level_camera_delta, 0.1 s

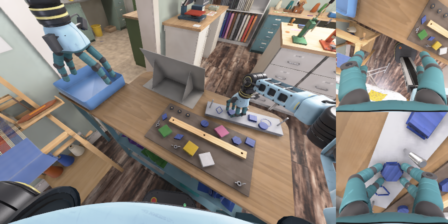R 381 536 426, 1 100 0, 14 0 -99, 36, tips 19 -26 131, 19 26 131, -19 26 130, -19 -26 131. L -244 212 312, 0 100 0, 99 0 -11, 112, tips 19 66 131, 19 -66 131, -19 -66 131, -19 66 131. Base. Camera 575, 0 78 62, 100 0 0

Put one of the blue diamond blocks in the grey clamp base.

R499495499500500500501t500500500i500501500m500500500r500500500 L500500500500500500500 B500500500
